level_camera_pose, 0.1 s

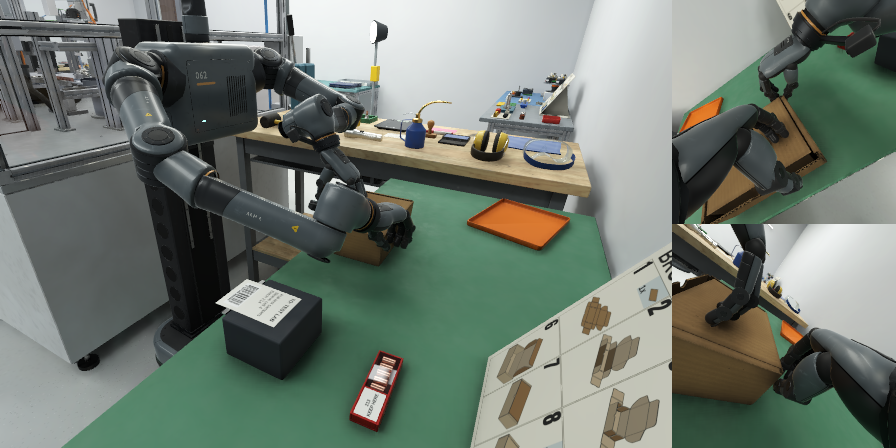R 129 390 702, 28 92 26, 69 -38 62, 5, tips 17 36 123, 24 57 124, 6 58 125, -14 58 121. L 9 354 804, -17 99 -3, -88 -13 45, 61, tips 17 -9 124, 27 -85 125, 6 -88 124, -16 -85 121. Base. Camera 1275, 1 44 90, 100 -3 0
R532597426528592526569462562005t500500500i500500500m500500500r500500500 L502589451483599497412487545061t500500500i500500500m500500500r500500500 B500500500

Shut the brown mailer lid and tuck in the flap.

R532597426528592526569462562004 L502590451483599497412486545060m500501500
